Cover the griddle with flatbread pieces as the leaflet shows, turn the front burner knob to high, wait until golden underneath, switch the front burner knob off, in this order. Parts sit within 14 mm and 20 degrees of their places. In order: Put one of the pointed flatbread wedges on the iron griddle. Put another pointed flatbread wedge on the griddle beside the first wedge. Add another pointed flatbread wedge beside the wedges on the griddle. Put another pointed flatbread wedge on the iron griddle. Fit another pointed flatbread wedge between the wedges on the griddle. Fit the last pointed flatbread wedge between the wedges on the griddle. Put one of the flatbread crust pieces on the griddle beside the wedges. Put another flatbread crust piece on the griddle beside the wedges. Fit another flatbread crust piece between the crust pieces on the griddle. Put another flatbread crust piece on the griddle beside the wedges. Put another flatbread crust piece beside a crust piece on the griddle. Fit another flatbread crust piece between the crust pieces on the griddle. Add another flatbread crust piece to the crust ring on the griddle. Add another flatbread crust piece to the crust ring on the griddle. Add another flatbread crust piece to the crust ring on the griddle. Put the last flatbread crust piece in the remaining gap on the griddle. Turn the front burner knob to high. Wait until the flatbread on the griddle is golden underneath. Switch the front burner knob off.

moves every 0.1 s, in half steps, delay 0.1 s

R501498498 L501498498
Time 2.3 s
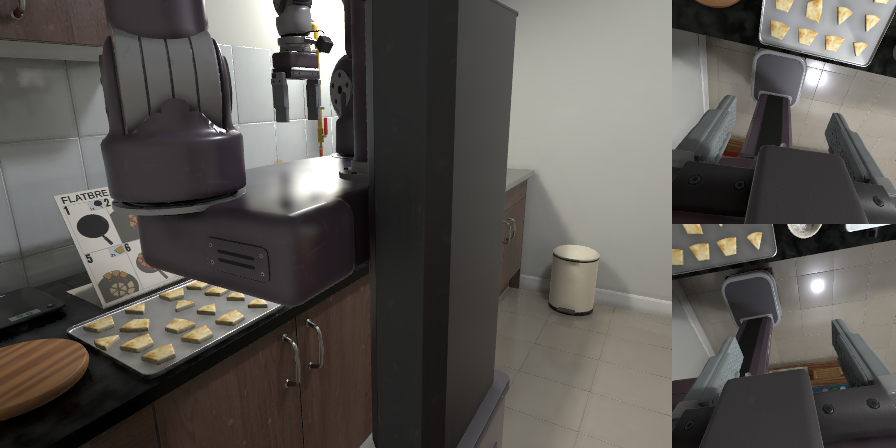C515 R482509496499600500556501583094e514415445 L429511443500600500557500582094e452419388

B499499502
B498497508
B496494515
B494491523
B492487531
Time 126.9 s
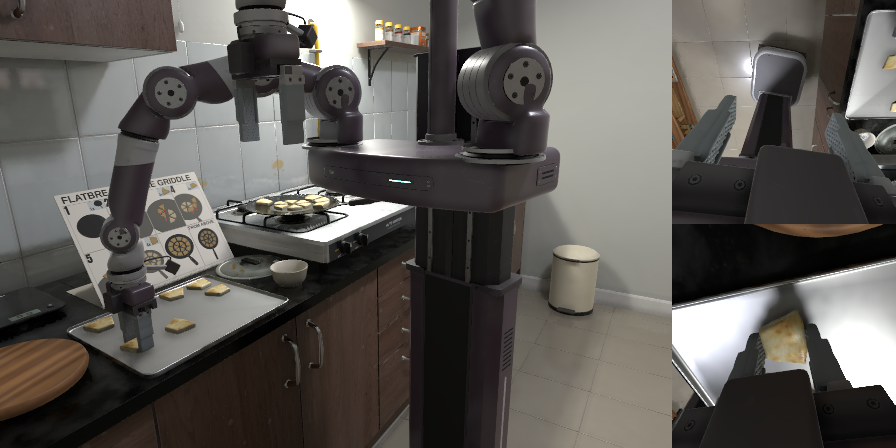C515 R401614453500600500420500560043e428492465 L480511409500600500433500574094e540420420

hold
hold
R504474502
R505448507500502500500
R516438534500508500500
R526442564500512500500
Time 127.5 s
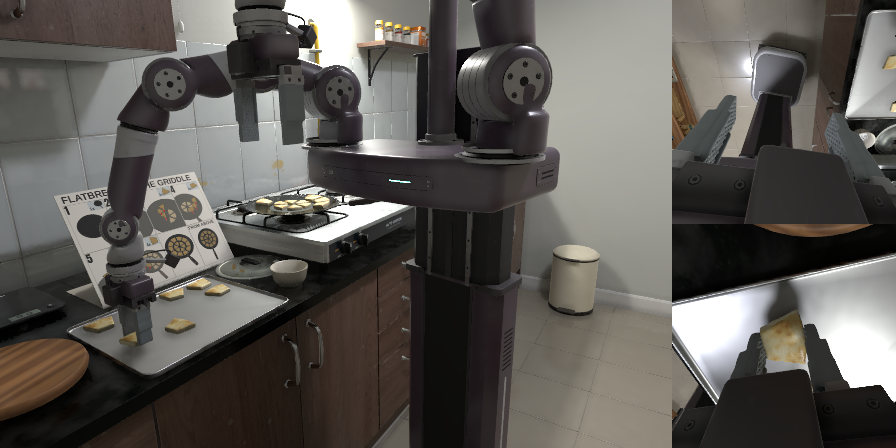C515 R401609454499600500420500561042e428487465 L480511409500600500433500574094e540420420

R534450584501514498500e492438553 Le498502499
R538460598501514498500
R538466602501516498500
R539468601501516498500
R540466602501516498500
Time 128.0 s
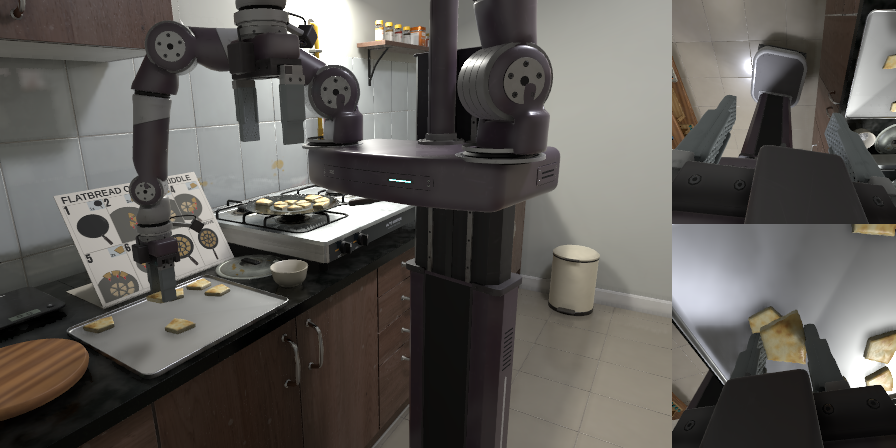C515 R409596476499600499429500570042e428471481 L480511409500600500433500574094e540421420

R540466602503516499500
R539466601503516499500
R540466602501514498500
R539466601500514500500
R539466603500516500500
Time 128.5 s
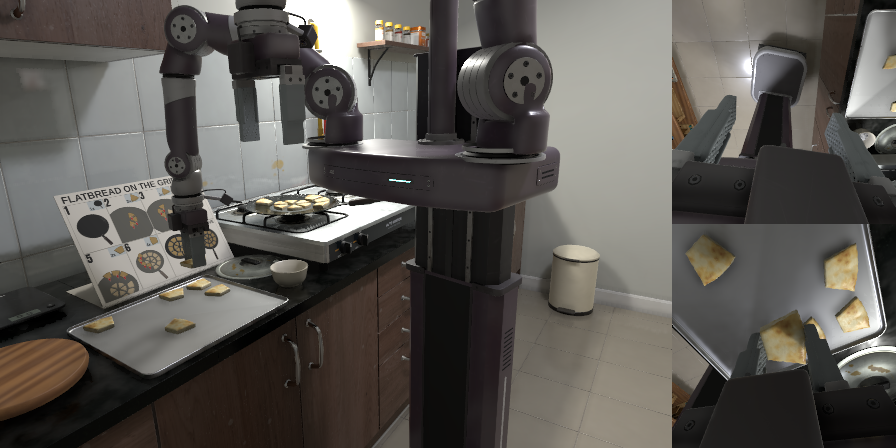C515 R418587504500600500440500580042e432461503 L480511409500600500433500574094e540421420

R540466602501516498500
R540466602501516498500
R539464603501516498500
R540466602501516498500
R539468603503516499500
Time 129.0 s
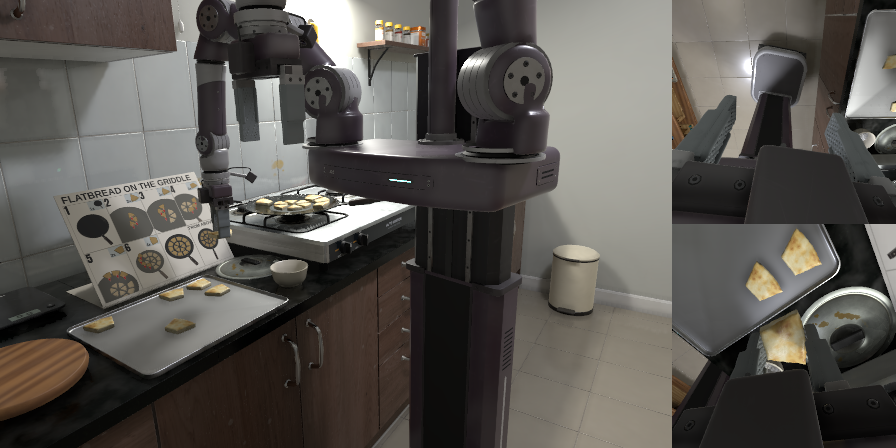C515 R428578531500600499452500588042e443453524 L480511409500600500433500574094e539421419

R539470603503516499500
R541474604501516498500
R541480604501514498500
R539486603503514499500
R540492606503516499500
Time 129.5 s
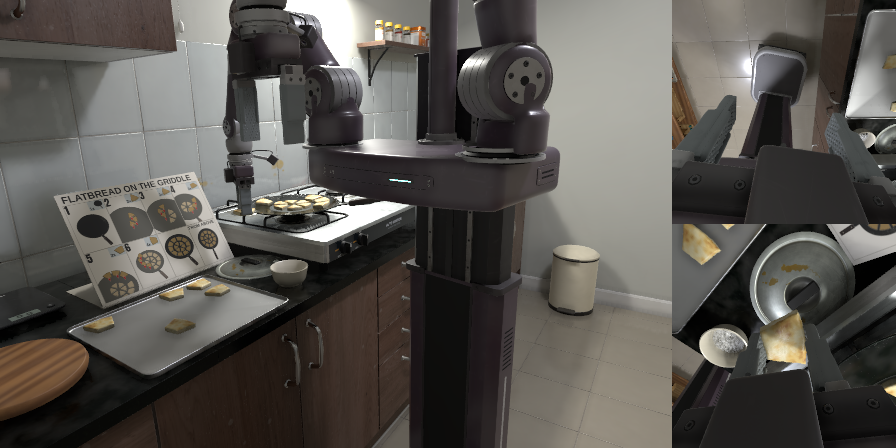C515 R438571559500600499465501594042e457449540 L480511409500600500433500574094e540421420

R540496606503516499500
R540496606501516498500
R541498604501516498500
R540498606503516499500
R540498606504516500500
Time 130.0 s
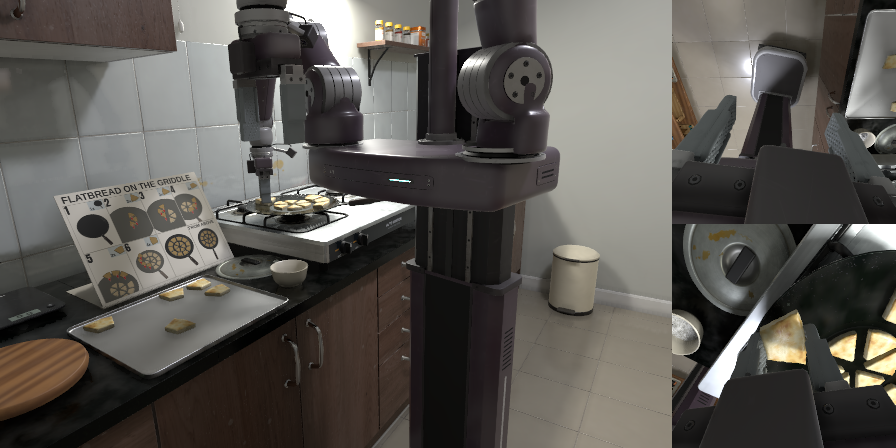C515 R447571588500600499479501598042e468455554 L480511409500600500433500574094e540421419

R540498606507516499500
R539498608510516499500
R539498608513514500500
R538498602518514501500
R535498594516514500500
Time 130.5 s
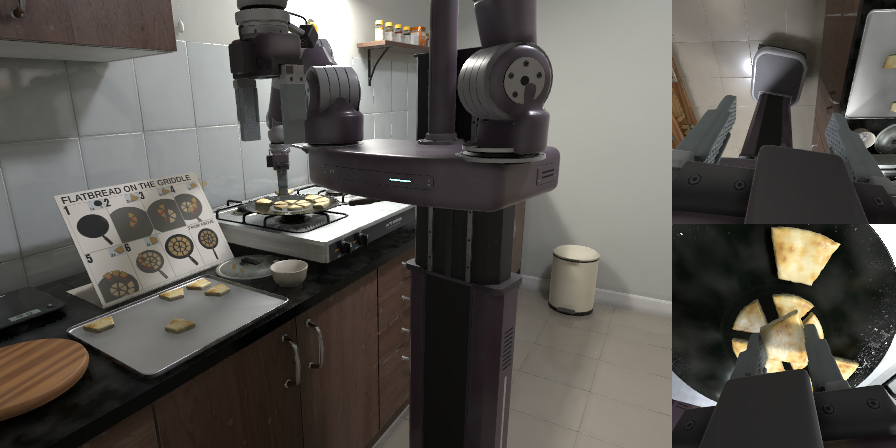C515 R457571617500600504493496600042e476467564 L480511409500600500433500574094e540421419

R529498577512510500500
R521498557
R511498531504502500500
R502498508
hold
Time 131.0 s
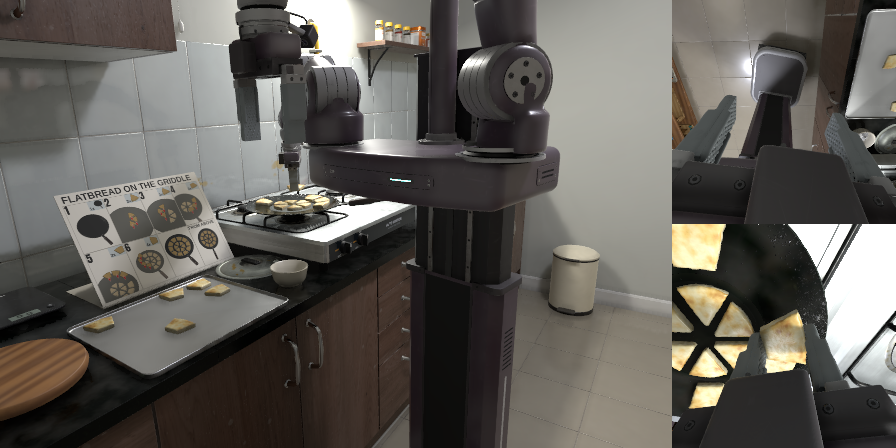C515 R464571635500599512500488599042e480479570 L480511409500600500433500574094e540421419

hold
hold
hold
R500498496
hold
hold
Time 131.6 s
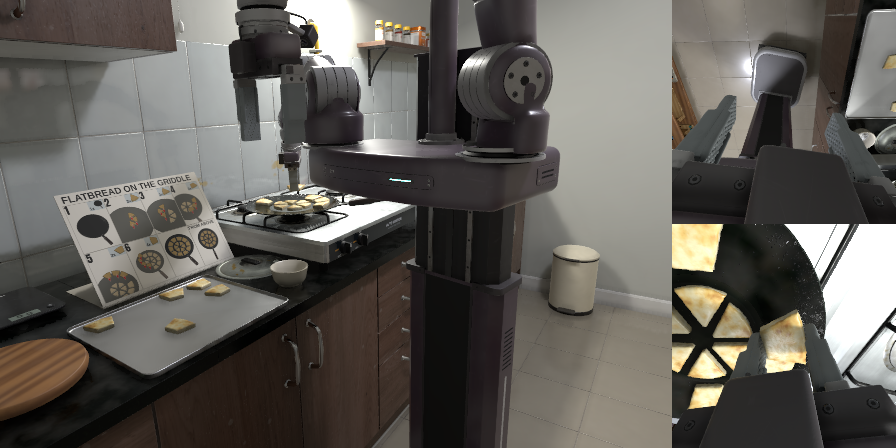C515 R464571635500599513501487599042e480479570 L480511409500600500433500574094e540421420

R499496497
hold
R499500497
R500512500
R499524502
R499526502
R499522502502498501500
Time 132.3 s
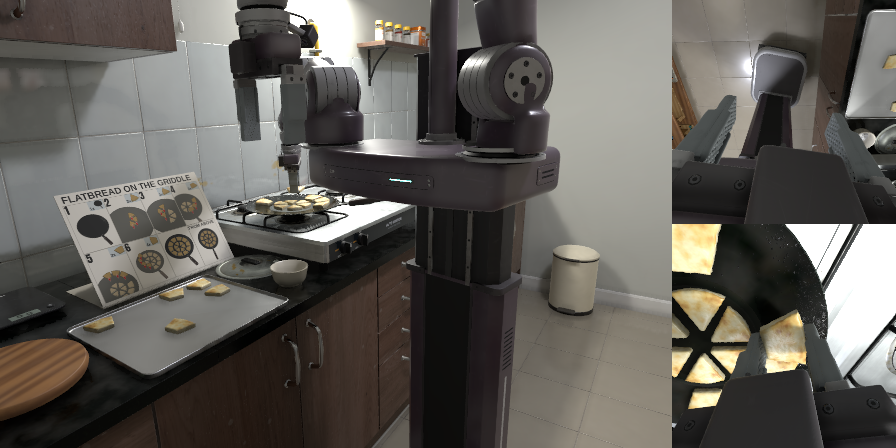C515 R463574636500599512501488599042e480482570 L480511409500600500433500574094e540421420

R500516500
R501512498
R501506498
R501502498500500500510
R501500498500500500507
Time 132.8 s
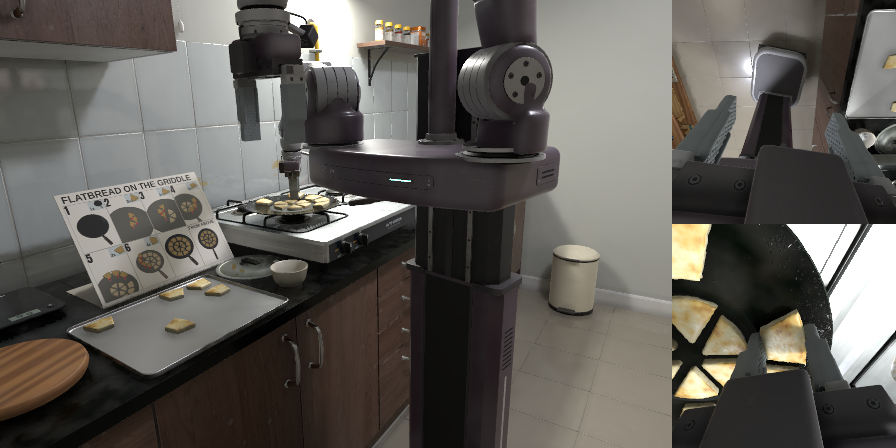C515 R463578636500599513500487599042e480487571 L480511409500600500433500574094e540421419

R501496498
R501474494
R499454486498498499500
R484450459494490499500
R468460430489482499500
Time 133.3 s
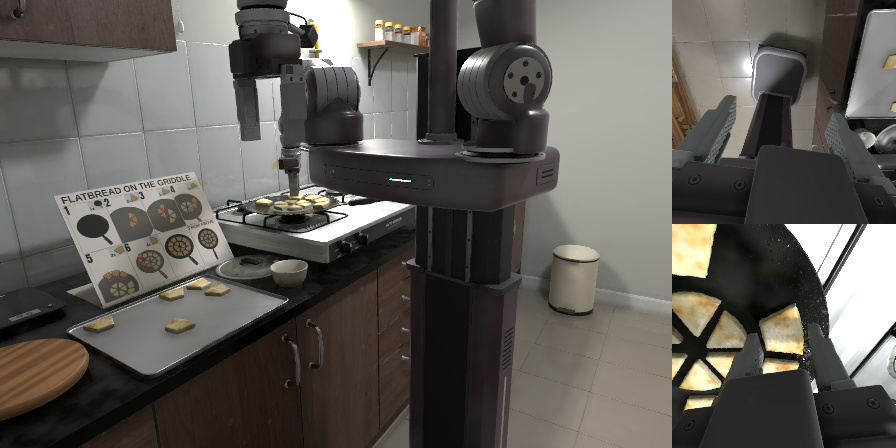C515 R463574636500599513499487599049e480482570 L480511409500600500433500574094e540421420

R457478411487476500500
R452492401485474499508
R451500398488474498500
R451500398491474500500
R453500399493476501500
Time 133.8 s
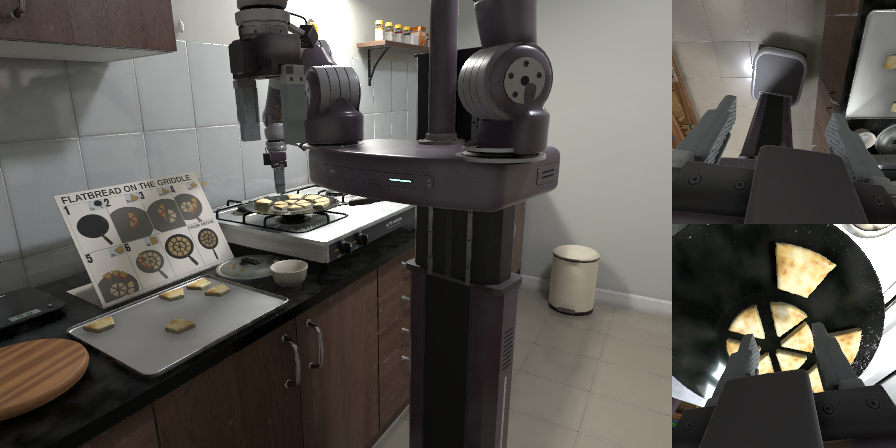C515 R452569613500600503478497598057e473466562 L480511409500600500433500574094e540421420

R451500398496474500500
R452500401498474499500
R452500401500474500500
R451500403499476502500
R451502403497476501500
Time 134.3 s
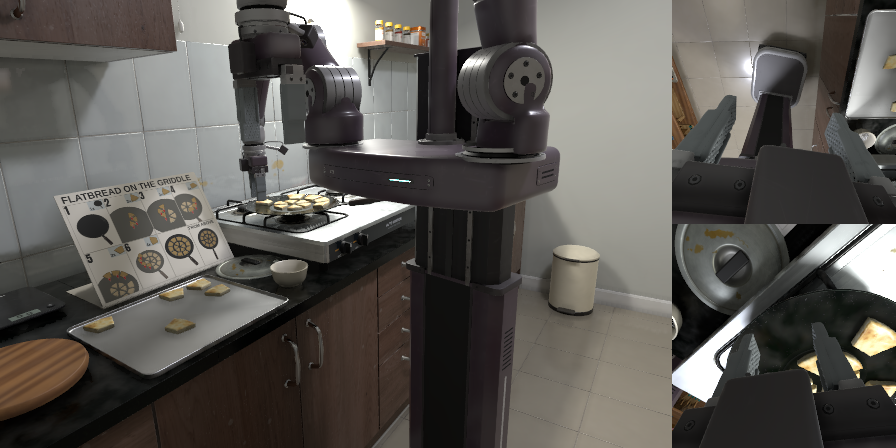C515 R439569586500600501456499590057e463456551 L480511409500600500433500574094e540421420

R451510403497474501500
R452520403497474501500
R455532407497474501500
R456544410499474502500
R459556416499474502500
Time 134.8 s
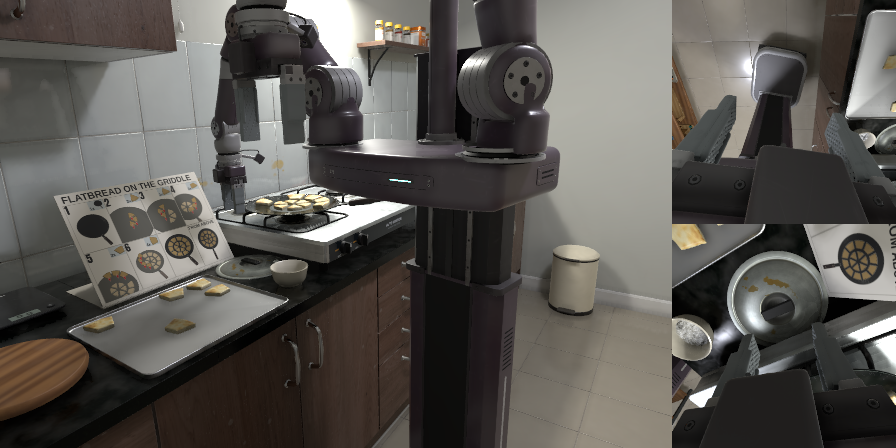C515 R426574561500600500436500577057e451454539 L480511409500600500433500574094e540421420

R463566421500474500500e440548472 Le500502500
R463570425499476502500
R462572427499476502500
R467566432499476502500
R471560436499478502500
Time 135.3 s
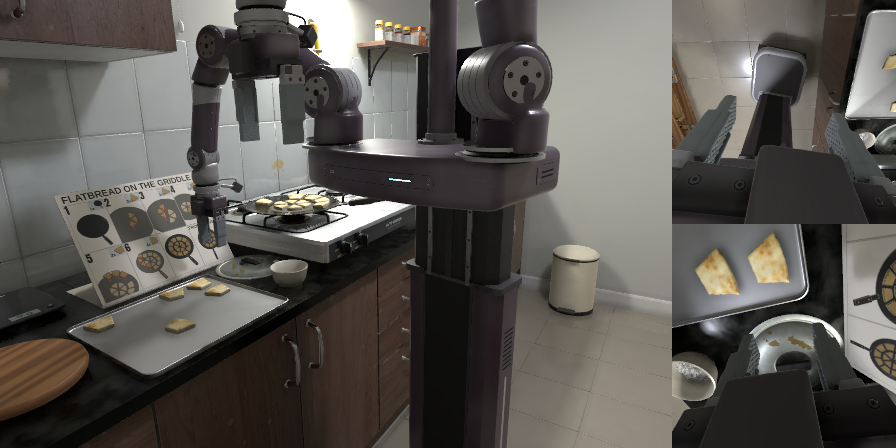C515 R416591540501600500420500560057e436468529 L480511409500600500433500574094e540421420

R477550446499486502500
R483536461499494502500
R491520479
R498506492
hold
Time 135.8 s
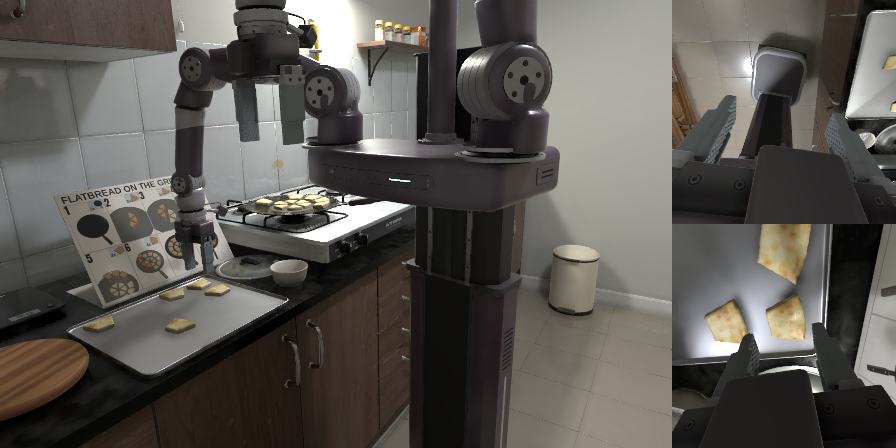C515 R410603528500600500414500551057e429479521 L480511409500600500433500574094e540421420

hold
hold
hold
R504498502
hold
hold
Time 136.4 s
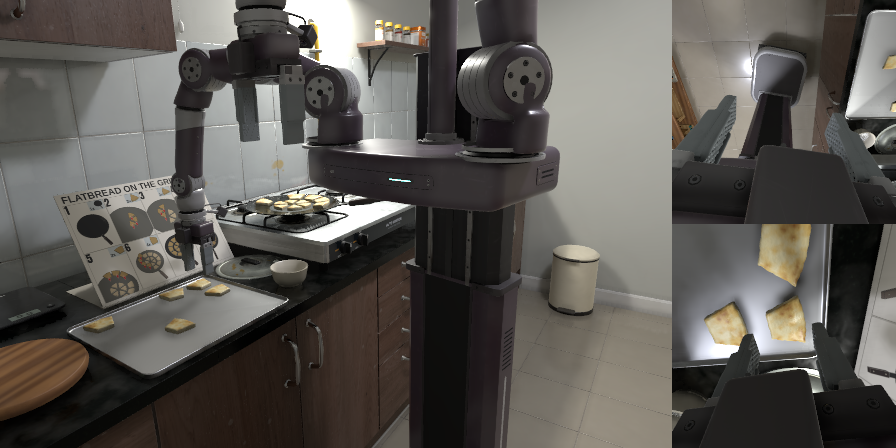C515 R410604528500600500414500551057e429479521 L480511409500600500433500574094e540421420

hold
R502516501500498500500
R500532500500496500500
R497534501
R497528501502498501500
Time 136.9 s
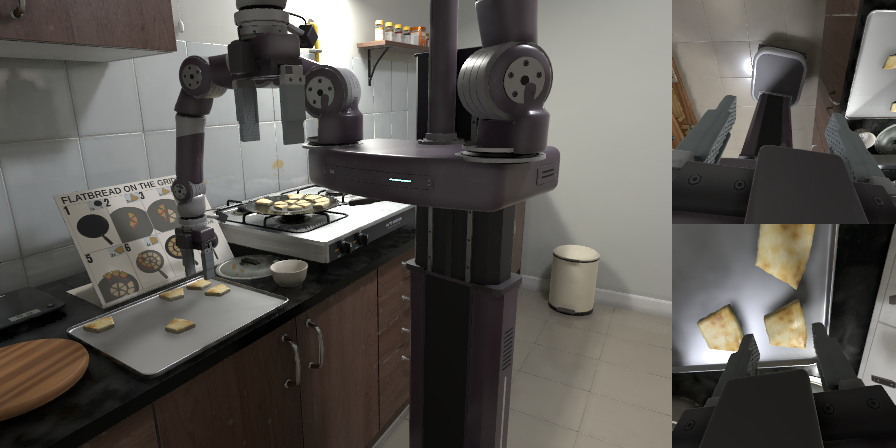C515 R410608528500600500413501549057e429483522 L480511409500600500433500574094e540421420

R500520500
R503516499
R503508499
R503504499
hold
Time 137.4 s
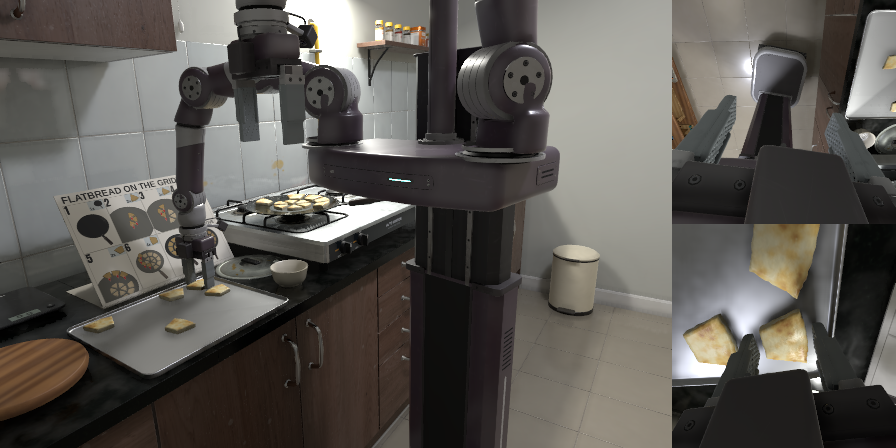C515 R409613528500600500413500548057e428488521 L480511409500600500433500574094e540421420

hold
R502498501499500502483
hold
hold
hold
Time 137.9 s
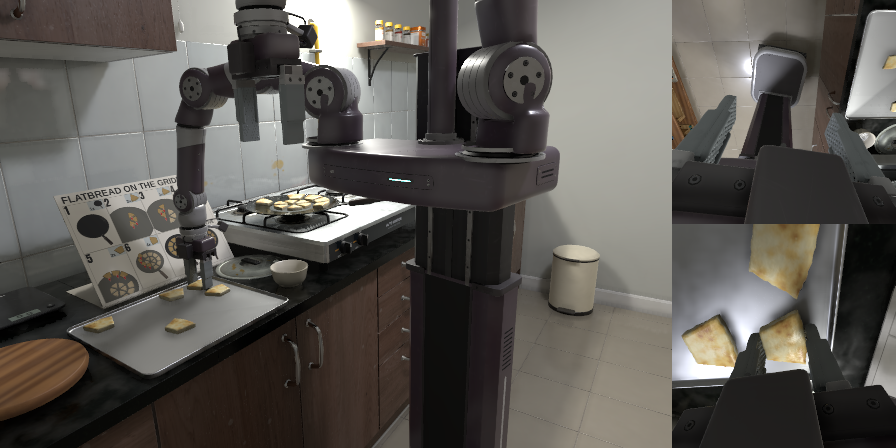C515 R409614528500600500413500549042e428489522 L480511409500600500433500574094e540421420

hold
R503498499500500500496
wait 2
R502472501
R504446505
R514428521500506500500
R521420541501510498500
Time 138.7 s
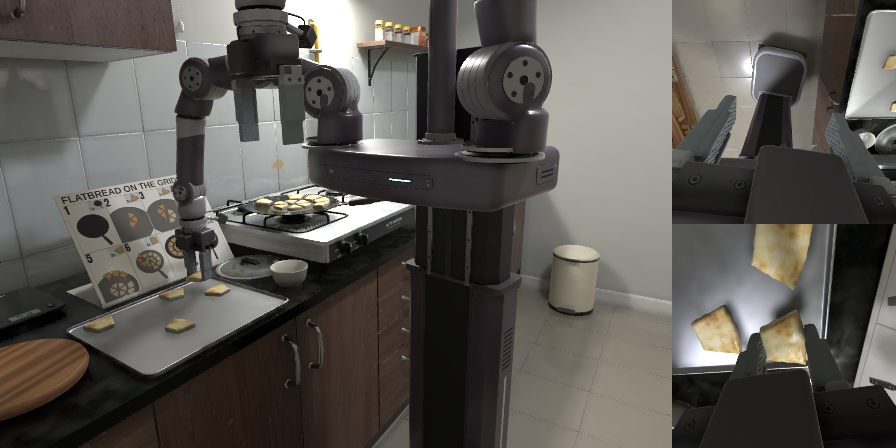C515 R410606529499600500413499549042e429483522 L480511409500600500433500574094e540421420

R528420561499512497500
R533422573499512497500
R534424575500512500500
R535424578501512498500
R537426582501512498500
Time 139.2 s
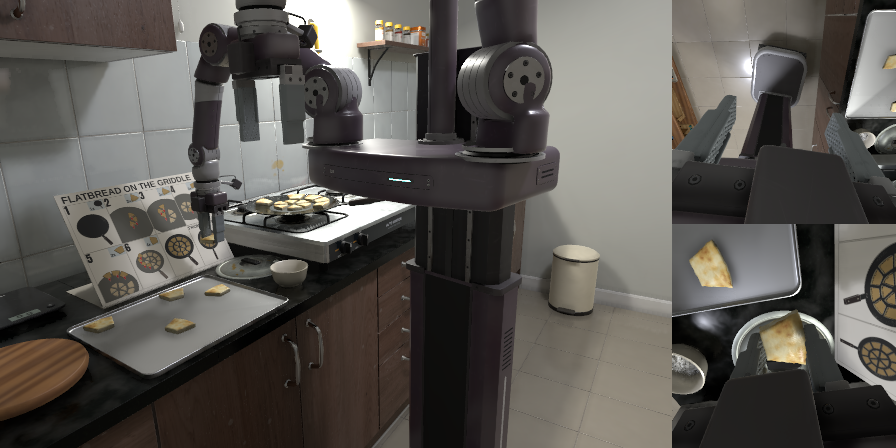C515 R417586547499600500419499558042e439465532 L480511409500600500433500574094e540421420

R537434582501512498500
R540444590501514498500
R541456595501514498500
R544472599501512498500
R544484604501512498500
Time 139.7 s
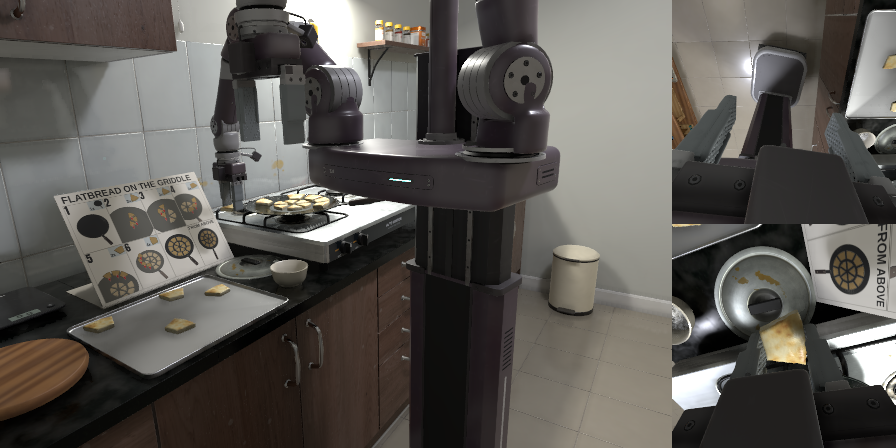C515 R426571571499600500426500568042e453455542 L480511409500600500433500574094e540421420

R545492602501512498500
R545496602502512501500
R544498604502514501500
R544496604504514500500
R544496604510512503500
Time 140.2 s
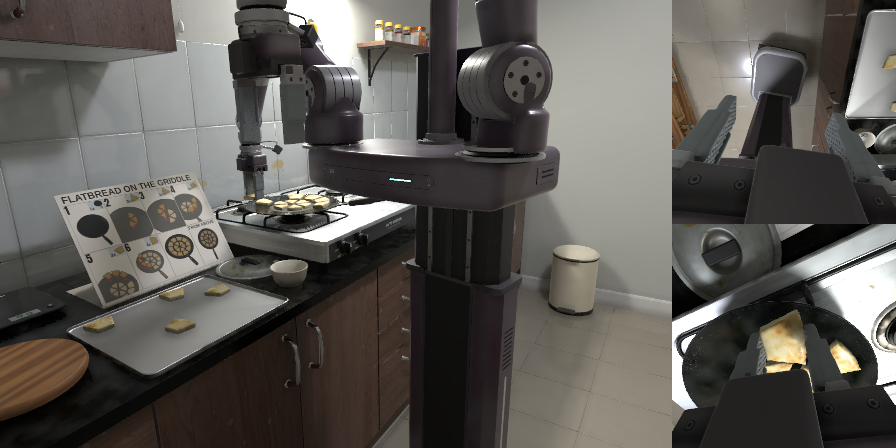C515 R437570599499600499435500576042e463462556 L480511409500600500433500574094e540421420

R544498604512512507500
R541498600513512509500
R538498594511512508500
R531498576511508506500
R522498555507504504500
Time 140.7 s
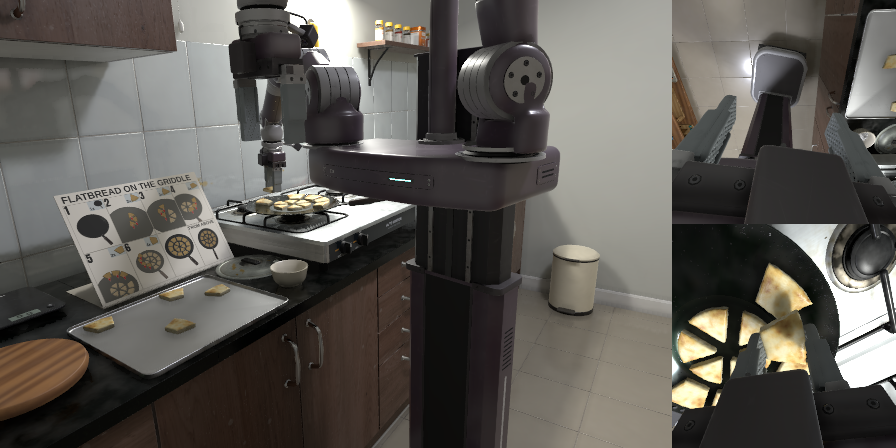C515 R447570626494599508443490582042e472474566 L480511409500600500433500574094e540421420

R512498529
R505498507502502501500
hold
hold
hold
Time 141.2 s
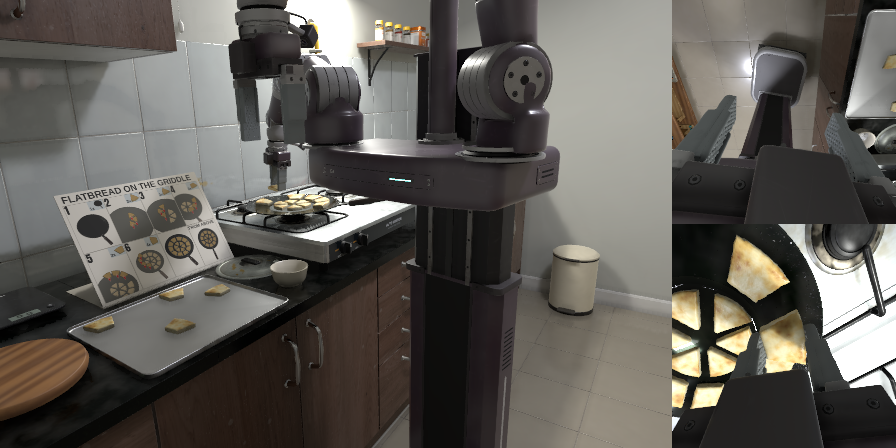C515 R449570632492599510445487582042e475479568 L480511409500600500433500574094e540421420

R501498498
R500506500
R497522501
R495532502
R495530502503498499500
R497522501
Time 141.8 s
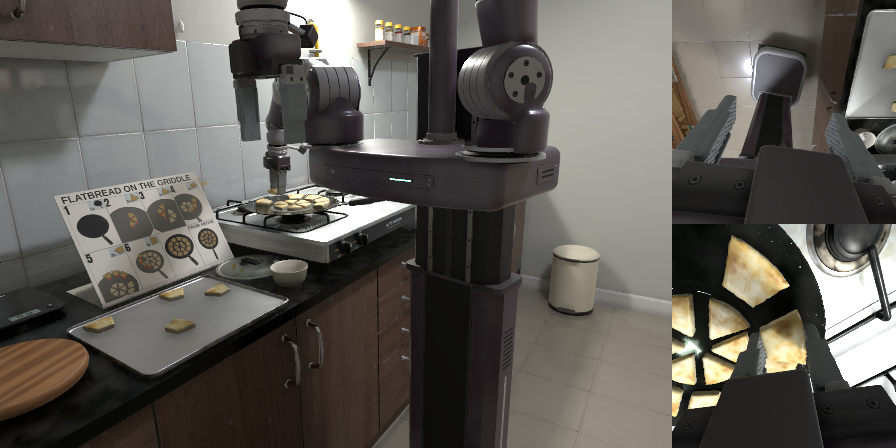C515 R449574632492599510445487582042e474484569 L480511409500600500433500574094e540421420

R498516499
R501510498
R501506498
R501502498500500500510
R502500496500500500507
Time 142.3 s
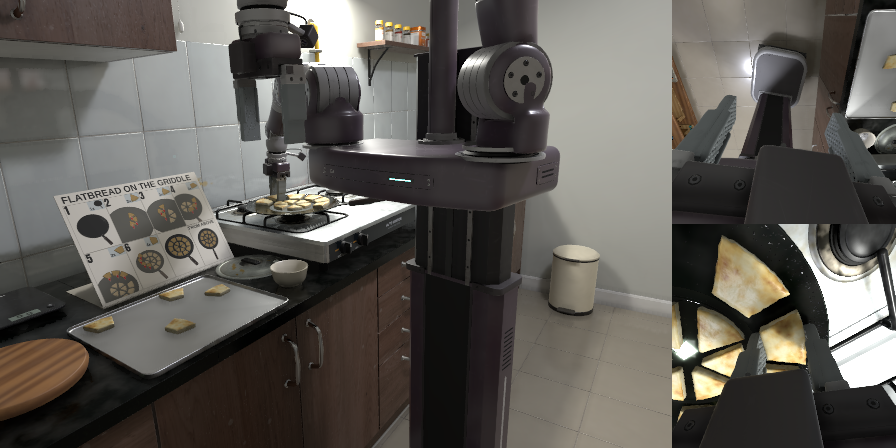C515 R448579633493599511444487582042e474489569 L480511409500600500433500574094e540421420

hold
hold
R500484496
R501460494
R496450473496506498500
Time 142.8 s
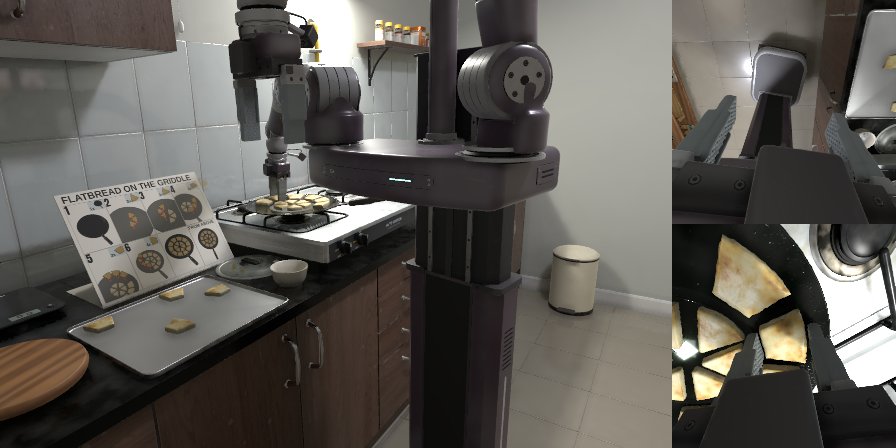C515 R448578633493599511444487582049e474488569 L480511409500600500433500574094e540421420

R491456438491512495500
R485470410488516493500
R480486394488520493500
R477498387488520493510
R475500386491520495500
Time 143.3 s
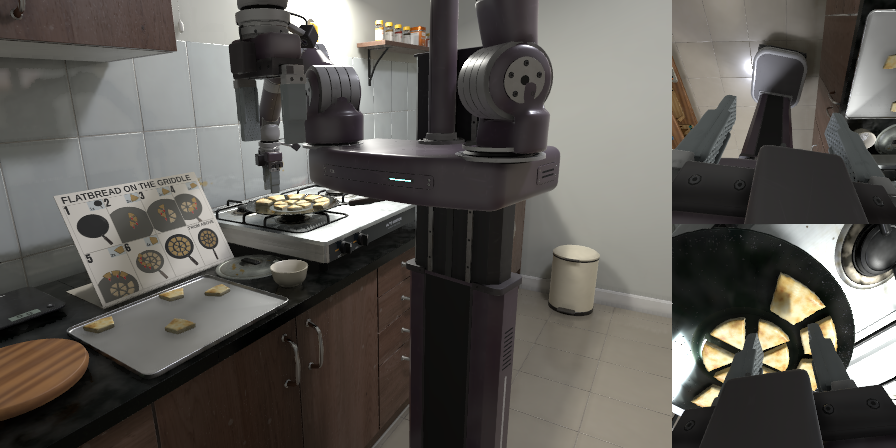C515 R445569616497600505454494589049e470469563 L480511409500600500433500574094e540421420

R476500389495520497500
R476500389496520500500
R475500391497520501500
R476502389497520501500
R476502389497520501500
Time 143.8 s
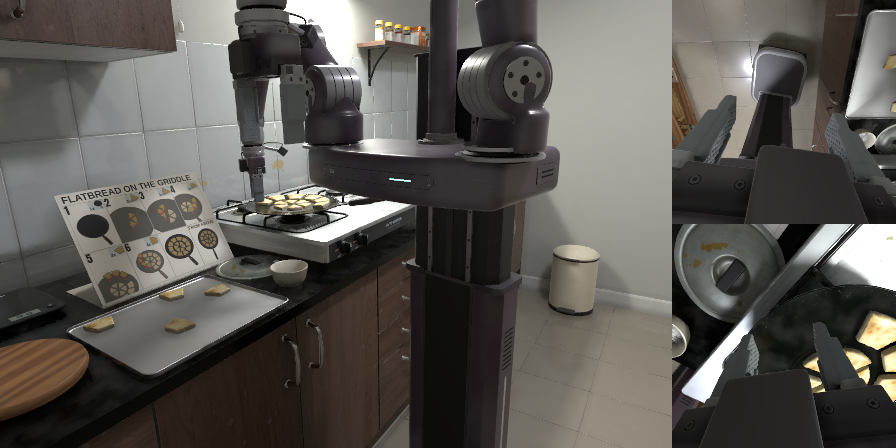C515 R439570586500600501471499596059e463456551 L480511409500600500433500574094e540421420

R475504391498520499500
R476510389498520499500
R475516391497520501500e458492456 Le500502500
R476522394497520501500
R478528395497520501500
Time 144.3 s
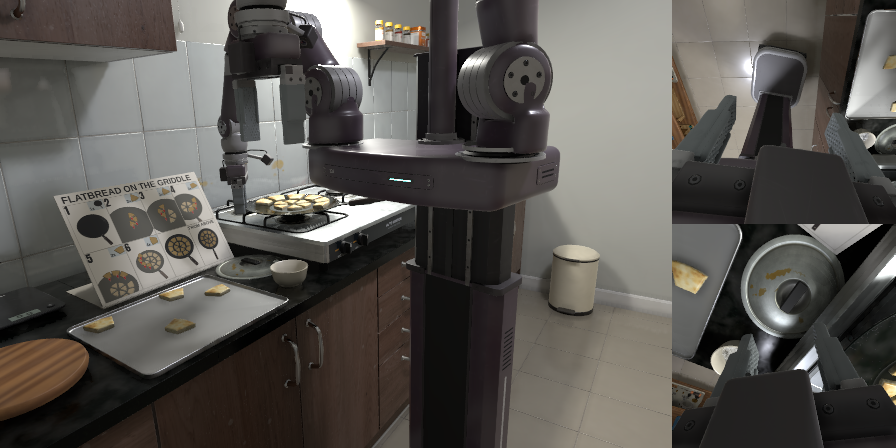C515 R432572557500600501490499599059e454450537 L480511409500600500433500574094e540421420

R478534395499520502500
R479538395499520502500
R480538398497520501500
R479538397497520501500
R477538396499520502500
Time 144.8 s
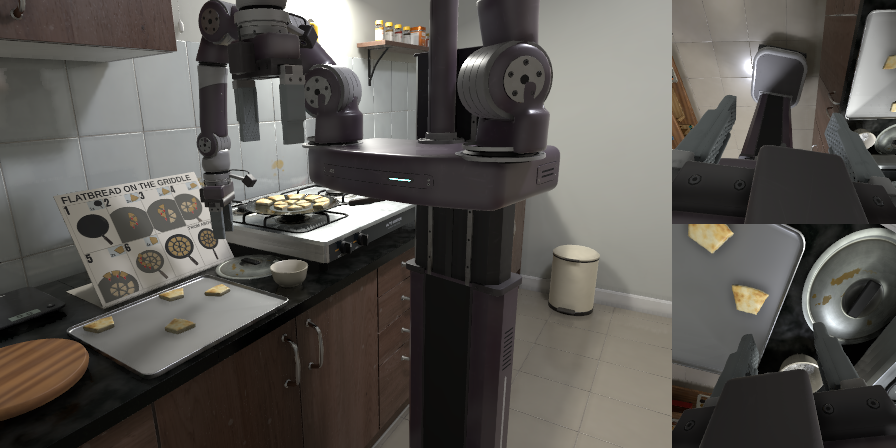C515 R427581529500600501509499600059e441455523 L480511409500600500433500574094e540421420

R479538397499520502500
R479538397500520500500
R477538396500520500500e475542411 Le502500501
R476536398502520501500e490542410 Le500500500
R478536399502520501500e494542410 Le496500498
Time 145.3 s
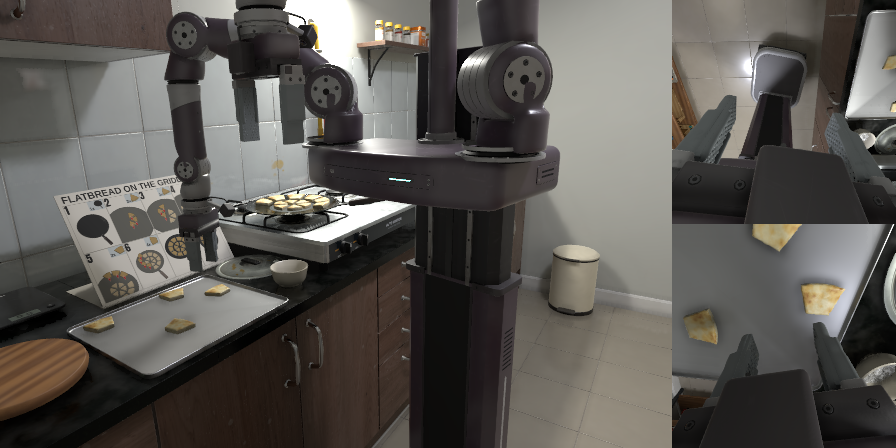C515 R421592502500600500528500596059e430465501 L480511409500600500433500574094e540421420

R478534402502520501500e494540415
R479534404499518502500e497540421 Le500500500
R484530416499514502500
R490524435
R493516458
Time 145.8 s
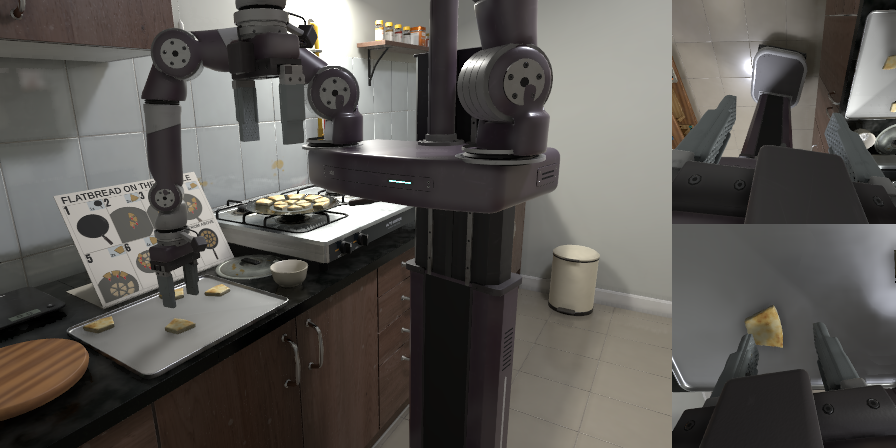C515 R415602477501600501544499590059e429476480 L480511409500600500433500574094e540421420

R497506480
hold
hold
hold
R504514500
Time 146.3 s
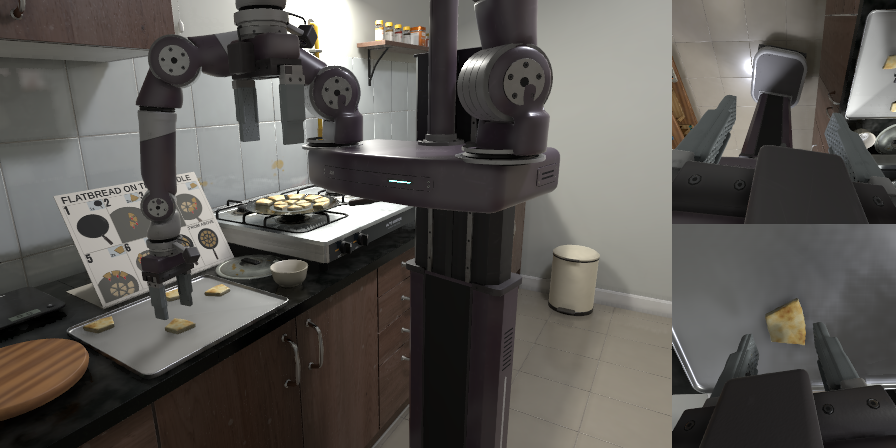C515 R414604471500600500544500590059e429478475 L480511409500600500433500574094e540421420

R506530501
R506532501499498502500
R506526501
R506520501
R502514501500500500500
